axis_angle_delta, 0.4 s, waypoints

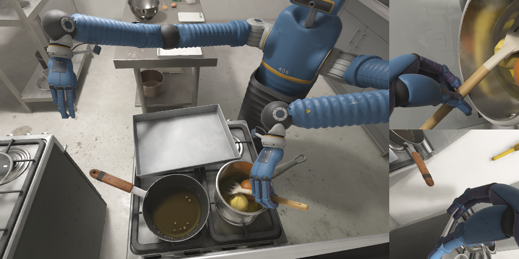R 1045 -402 244, 23 -5 -97, 61 78 11, 69, tips 15 -1 143, 24 83 142, 6 83 142, -9 32 70. L 857 252 167, 17 64 -75, -98 18 -8, 13, tips 15 -29 145, 23 -58 142, 6 -57 142, -11 -59 138. Camera 1193 195 757, -51 -36 -78, -62 78 5

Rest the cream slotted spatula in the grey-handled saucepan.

right position: 0.0 0.0 0.0; rotation: 0.67 0.38 0.63 0.1; gripper: 6.9; thumb: 0.0 0.0 0.0; index: 0.0 0.0 0.0; middle: 0.0 0.0 0.0; ring: 0.0 0.0 -0.1
left position: 0.0 0.0 0.0; rotation: -0.38 -0.12 0.92 0.6; gripper: 1.9; thumb: 0.0 0.4 0.0; index: 0.0 -0.4 -0.1; middle: 0.0 -0.4 -0.1; ring: 0.0 -0.4 0.0
